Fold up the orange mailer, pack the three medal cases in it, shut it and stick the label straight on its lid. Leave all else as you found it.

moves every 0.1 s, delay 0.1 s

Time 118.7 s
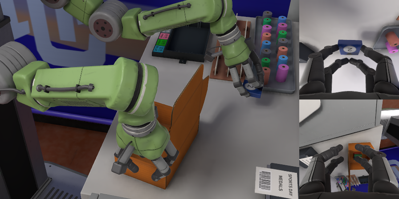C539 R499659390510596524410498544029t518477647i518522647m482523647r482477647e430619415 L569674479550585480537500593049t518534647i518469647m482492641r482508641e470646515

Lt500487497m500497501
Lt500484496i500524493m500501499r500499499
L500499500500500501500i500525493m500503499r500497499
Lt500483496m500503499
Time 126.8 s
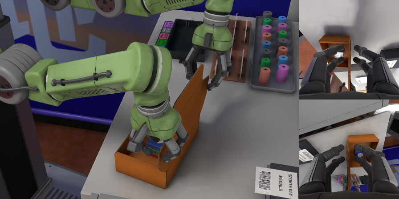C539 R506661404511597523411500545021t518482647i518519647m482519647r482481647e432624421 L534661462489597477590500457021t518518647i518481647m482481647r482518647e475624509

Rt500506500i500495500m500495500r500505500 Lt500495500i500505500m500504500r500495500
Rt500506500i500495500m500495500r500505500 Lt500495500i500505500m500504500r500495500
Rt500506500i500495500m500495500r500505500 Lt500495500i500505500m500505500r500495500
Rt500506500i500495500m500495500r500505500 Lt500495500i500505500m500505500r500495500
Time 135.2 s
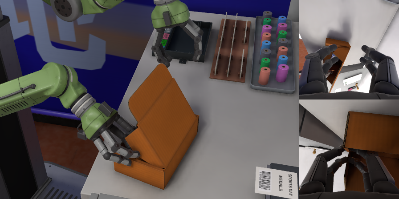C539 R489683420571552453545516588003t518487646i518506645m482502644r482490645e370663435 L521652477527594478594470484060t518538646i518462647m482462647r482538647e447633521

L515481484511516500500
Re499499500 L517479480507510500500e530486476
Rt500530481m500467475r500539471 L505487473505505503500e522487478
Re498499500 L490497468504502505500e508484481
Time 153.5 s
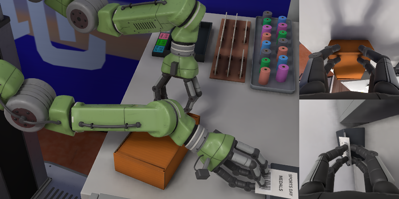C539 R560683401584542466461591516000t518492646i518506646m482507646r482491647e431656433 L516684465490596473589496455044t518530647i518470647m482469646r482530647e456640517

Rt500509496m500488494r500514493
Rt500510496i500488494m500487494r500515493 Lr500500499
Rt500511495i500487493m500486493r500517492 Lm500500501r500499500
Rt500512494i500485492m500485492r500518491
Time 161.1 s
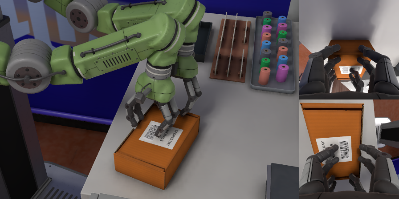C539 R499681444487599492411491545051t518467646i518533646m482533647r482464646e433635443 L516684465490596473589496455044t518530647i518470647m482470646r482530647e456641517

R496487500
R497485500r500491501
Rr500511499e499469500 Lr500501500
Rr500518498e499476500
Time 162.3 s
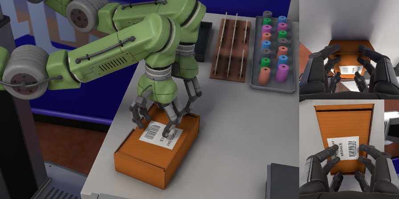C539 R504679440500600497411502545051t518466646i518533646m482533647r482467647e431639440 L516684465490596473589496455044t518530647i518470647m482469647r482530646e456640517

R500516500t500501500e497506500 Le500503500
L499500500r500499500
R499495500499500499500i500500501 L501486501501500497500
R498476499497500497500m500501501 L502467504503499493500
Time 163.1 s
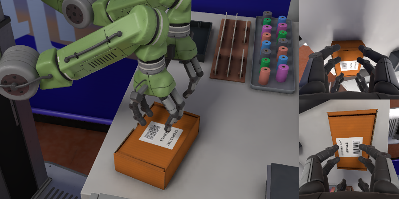C539 R504670437511599495412512545050t518467646i518533646m482533647r482467647e425637440 L518671471506598479589485456044t518530647i518470647m482471647r482530646e451637519

R468485470497500496500 L507493527506499488500
R467488468497500496500 L503498512
R467488468497500496500 L501500502501500499500
R467488468497501496500
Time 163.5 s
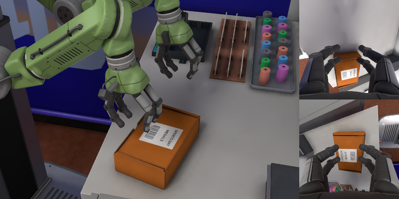C539 R490662425519598491413521544050t518467646i518533647m482533647r482467647e411636437 L521667482523597487586474456044t518530647i518470647m482471647r482530646e446641522

R475491478498501497500
R488496491 L498500500
hold
hold
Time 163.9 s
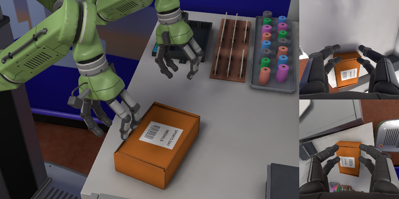C539 R481658416524596488414527544050t518467646i518533647m482533647r482467647e401637437 L521667482523597488586474456044t518530647i518470647m482471647r482530646e446641522

hold
hold
hold
L497499500
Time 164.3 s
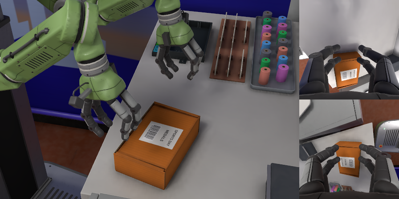C539 R481658416523597488414526544050t518467646i518533647m482533647r482467647e402637437 L521667482523597488586474456044t518530647i518470647m482471647r482530646e446641522

hold
hold
hold
hold
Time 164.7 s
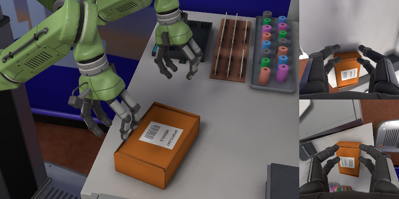C539 R481658416523596488414526544050t518467646i518533647m482533647r482467647e402637437 L521667482523597488586474456044t518530647i518470647m482471647r482530646e445641522

hold
hold
hold
hold
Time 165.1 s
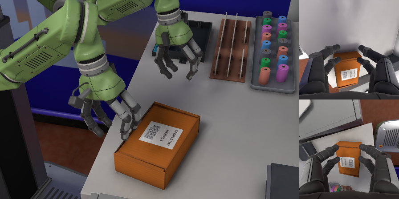C539 R481658416523597488414526544050t518467646i518533647m482533647r482467647e402637437 L521667482523597488586474456044t518530647i518470647m482471647r482530646e446641522

hold
hold
hold
hold
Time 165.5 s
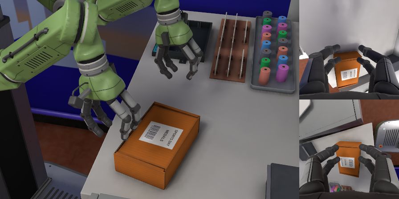C539 R481658416523597488414526544050t518467646i518533647m482533647r482467647e402637437 L521667482523597488586474456044t518530647i518470647m482471647r482530646e446641522

done
